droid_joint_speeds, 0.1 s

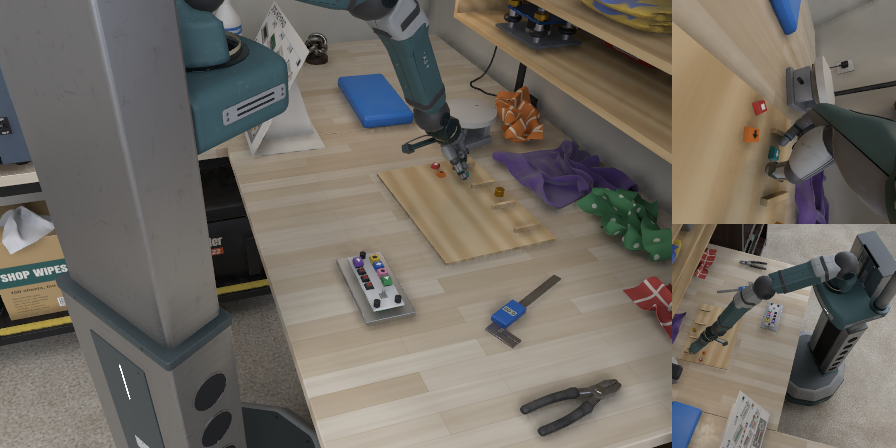R joints 8 97 53 -16 -42, 735 -105 25, 20 -43 -88, 91 41 0, 18, tips 15 23 124, 15 69 125, 6 44 74. Torso joints 860. Base. Camera -430 -616 761, 64 49 -59, 62 -79 2

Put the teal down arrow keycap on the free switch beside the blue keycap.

[0.00, 0.00, 0.00, 0.00, 0.00, 0.80, 0.000, 0.024, 0.000, -0.005, -0.025, 0.000, 0.000, 0.000, 0.000, 0.000, 0.000, 0.000, 0.00]
